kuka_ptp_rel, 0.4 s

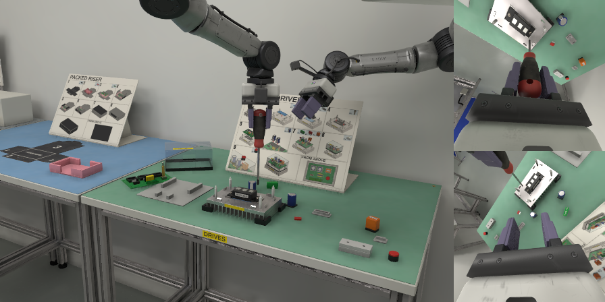R joints 37 32 -69 96 -100 51 -33, 428 -25 1108, -7 70 -71, 97 -13 -22, 42. L joints 69 35 -111 107 66 -69 -132, 394 148 1100, -8 5 -100, -53 -85 0, 33. Torso joints 690. Base. Camera -542 782 1349, 83 -48 -28, -49 -87 1

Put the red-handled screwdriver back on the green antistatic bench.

R: PTP_REL {A1 0.18, A2 -0.18, A3 -0.01, A4 -0.46, A5 0.56, A6 0.31, A7 -0.83}
L: PTP_REL {A1 -1.48, A2 -2.98, A3 5.46, A4 -8.58, A5 13.98, A6 -6.61, A7 18.53}
L: GRIP(19.8)
